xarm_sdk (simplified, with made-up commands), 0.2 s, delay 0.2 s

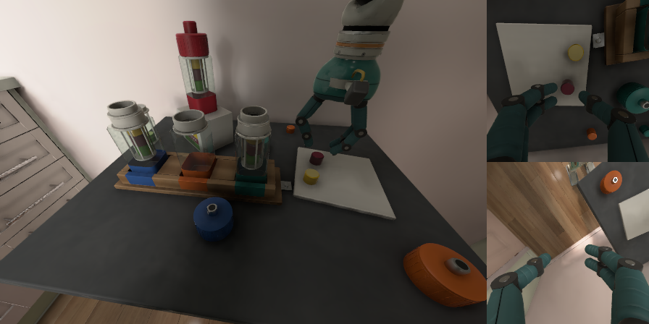R 415 -373 230, 2 3 -100, 35 94 4, 51, tips 0 -35 145, 12 34 147, -12 34 146. L 503 -26 62, 0 0 -100, -1 100 0, 32, tips 0 25 146, 12 -24 147, -12 -24 146. Base. Head 20 40. Camera 188 29 243, 72 26 -64, 34 -94 0
right.set_servo_cartesian([415.3, -372.6, 230.1, 177.9, 0.5, 159.6])
right.set_gripper_position(345)
right.move_thumb(0.0, -34.6, 144.9)
right.move_index(11.5, 33.7, 146.6)
right.move_middle(-11.5, 33.8, 146.5)
left.set_servo_cartesian([503.3, -26.0, 62.1, 179.9, -0.2, -179.2])
left.set_gripper_position(214)
left.move_thumb(0.0, 25.0, 145.7)
left.move_index(11.5, -23.7, 146.6)
left.move_middle(-11.5, -23.9, 146.5)
base.move(0.0, 0.0, 0.0)
head.move(20.1, 40.1)

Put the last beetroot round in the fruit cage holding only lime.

right.set_gripper_position(348)
right.move_thumb(0.0, -34.9, 145.0)
right.move_index(11.5, 34.4, 146.6)
right.move_middle(-11.5, 34.1, 146.5)
left.set_servo_cartesian([505.0, -25.2, 43.5, 179.9, -0.2, -179.2])
left.set_gripper_position(206)
left.move_thumb(0.0, 22.6, 145.7)
left.move_index(11.5, -21.8, 146.6)
left.move_middle(-11.5, -22.0, 146.5)
base.move(0.1, 0.0, 0.0)
